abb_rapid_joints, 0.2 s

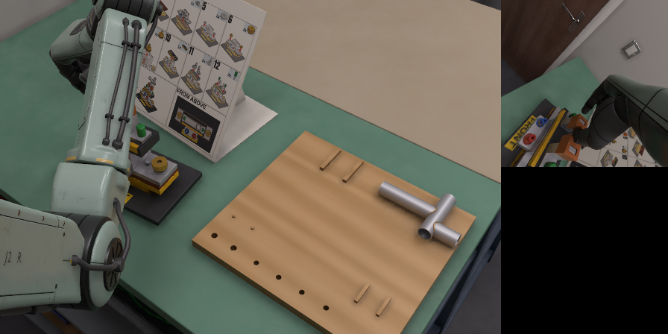R joints -14 25 94 31 -91 -63, 638 251 196, 21 -1 -98, 15 99 3, 22, tips 19 26 149, 20 82 150, 8 53 89, -13 48 80. Torso joints 807. Base. Camera 15 -265 819, 64 25 -73, 36 -93 -1
MoveAbsJ [-14.1,25.3,93.5,30.6,-91.3,-62.8], vmax, fine, tool0;
g_MoveTo 22.0;
Set_thumb [19.5,26.4,148.8];
Set_index [20.4,82.4,150.4];
Set_middle [8.3,52.6,89.1];
Set_ring [-13.3,48.2,79.5];
Set_torso [807.1];
Set_base [0.0,0.0,0.0];

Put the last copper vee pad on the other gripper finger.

MoveAbsJ [-14.1,26.0,94.7,30.7,-92.9,-61.9], vmax, fine, tool0;
g_MoveTo 24.3;
Set_thumb [19.5,24.5,148.8];
Set_index [19.4,84.4,150.4];
Set_middle [8.3,52.7,89.3];
Set_ring [-13.3,48.1,79.5];
